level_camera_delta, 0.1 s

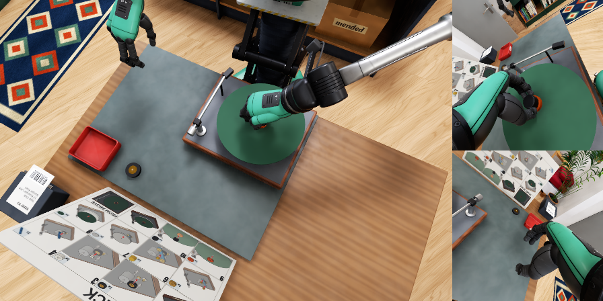R -240 538 436, 0 100 1, -46 0 -89, 52, tips 15 13 125, 24 80 126, 7 80 125, -10 40 66, -21 39 60. L 49 609 279, -1 100 0, 99 1 -14, 24, tips 15 -26 124, 24 -65 125, 7 -65 126, -10 -43 56, -22 -42 51. Base. Camera 1588, -6 95 30, 100 6 0

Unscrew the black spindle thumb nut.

R500500500500500500501t500500500i500500500m500500500r500500500l500500500 L499499500500502500486t500496499i500502500m500503499r500500500l500500500 B500500500
